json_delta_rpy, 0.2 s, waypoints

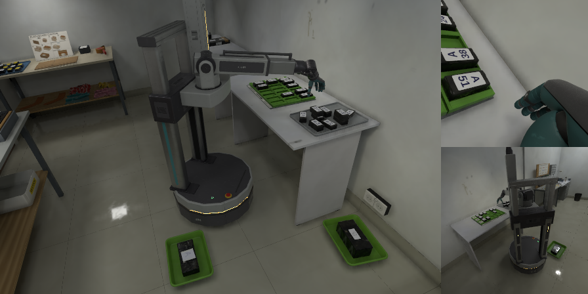R 642 341 833, -2 0 -100, 44 90 0, 93, tips 15 -7 122, 21 101 120, 3 102 123, -12 102 120, -28 99 100. Base. Camera 701 -1399 1587, -33 75 -57, 93 35 -8

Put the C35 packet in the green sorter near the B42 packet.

{"arm": {"position": {"x": 48.5, "y": -42.7, "z": 0.8}, "rotation": {"roll": -0.4, "pitch": -0.4, "yaw": -9.4}, "thumb": {"thumb_x": 0.1, "thumb_y": 0.7, "thumb_z": 0.0}, "index": {"index_x": 0.0, "index_y": -0.5, "index_z": 0.4}, "middle": {"middle_x": 0.1, "middle_y": -0.6, "middle_z": 0.0}, "ring": {"ring_x": 0.0, "ring_y": -0.5, "ring_z": 0.1}, "little": {"little_x": 0.0, "little_y": -0.7, "little_z": -0.1}}, "base": {"forward": 0.2, "left": 0.2, "turn_left": 0.0}}
